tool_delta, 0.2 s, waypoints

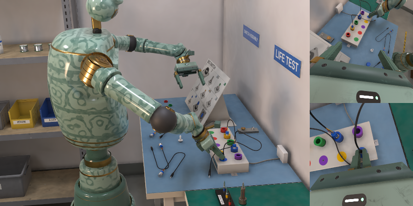R 244 834 1541, 63 77 4, 6 0 -100, 8. L 158 649 1952, 25 63 -73, -95 0 -33, 110. Base. Camera 898, -2 35 93, 100 4 0

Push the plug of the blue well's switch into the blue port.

R501500499500500500516 L500500500 B500500500
